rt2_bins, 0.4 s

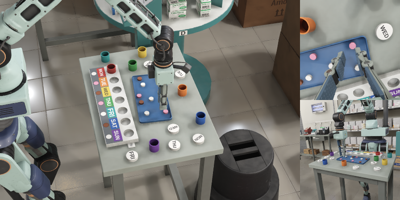R 556 -88 54, -1 -1 -100, -11 -99 1, 26. Camera 226 -1313 1329, 16 69 -71, 97 -24 -1

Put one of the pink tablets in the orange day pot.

0 132 120 122 128 128 130 207
